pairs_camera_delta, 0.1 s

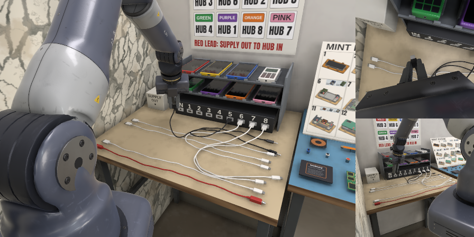R -13 -52 874, 5 68 73, 100 -6 -2, 15. Base. Camera 471, -7 -87 -49

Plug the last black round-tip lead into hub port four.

position x=+41 y=+17 z=-9 rotation rx=+0.1 ry=+8.0 rz=+4.2 grip=-15 | base forward=+0 left=+0 turn_left=+0.0
